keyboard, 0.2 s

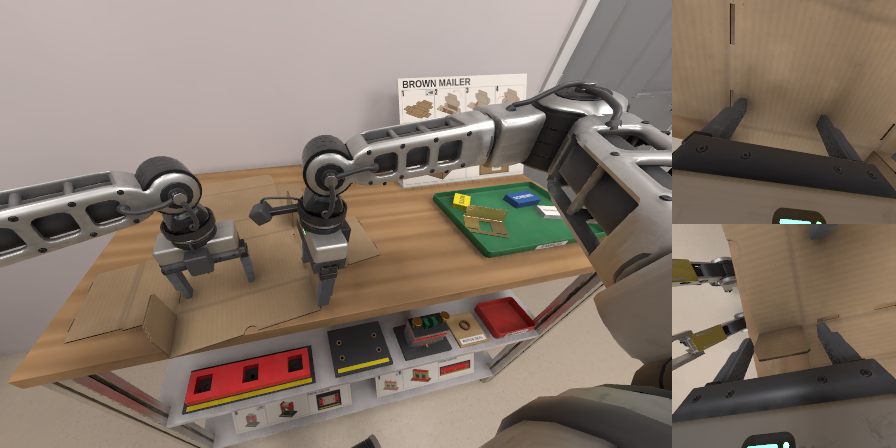R -37 344 266, -13 99 -5, -34 1 94, 88. L -216 370 272, 0 100 1, 94 0 33, 98. Base. Head -22 40. Camera 1235, 0 64 77, 100 0 0

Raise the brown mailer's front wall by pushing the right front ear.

R> a3 f2 w8 L> f8
